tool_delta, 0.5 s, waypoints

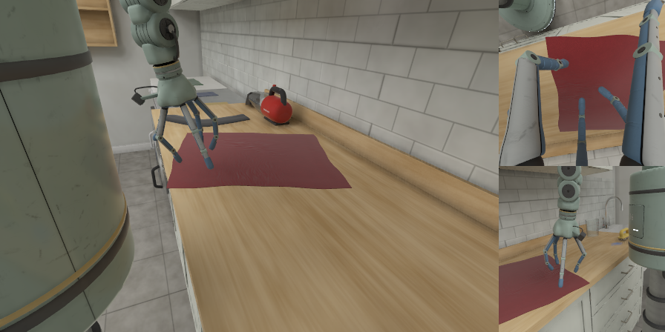R -137 286 632, 20 97 11, 70 -22 68, 78, tips 0 -51 191, 135 -44 168, 25 35 192, -25 34 192, -138 -45 166. Camera 1261, 1 47 88, 100 -3 0

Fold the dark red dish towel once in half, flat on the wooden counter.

R497414515489498531462t500526496i499500500m486482496r513482496l505502505
